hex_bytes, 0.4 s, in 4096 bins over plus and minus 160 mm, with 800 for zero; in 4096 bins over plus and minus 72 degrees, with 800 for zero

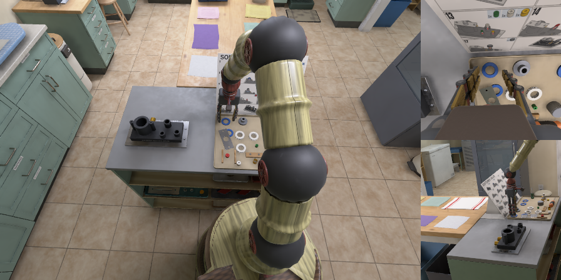R 85 817 625, 0 100 0, 100 0 -4, 58. Camera 862, 0 86 51, 100 0 0

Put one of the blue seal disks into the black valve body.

81A7E68E48008008008F0
